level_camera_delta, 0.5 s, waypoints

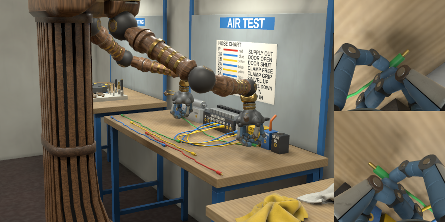R 403 589 2032, 7 99 -15, -43 17 89, 0, tips 0 34 115, 11 1 157, 0 -7 139, -12 1 157. L 86 590 2650, -9 98 15, -52 -18 84, 0, tips 0 -35 115, 12 -1 159, 0 6 140, -11 -1 159. Base. Camera 628, 0 20 98, 100 0 0

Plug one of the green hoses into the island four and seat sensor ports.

R492498496t500500504i492500494m500495492r508500494 L491498495t500501505i494500496m500506492r506500495 B500500500
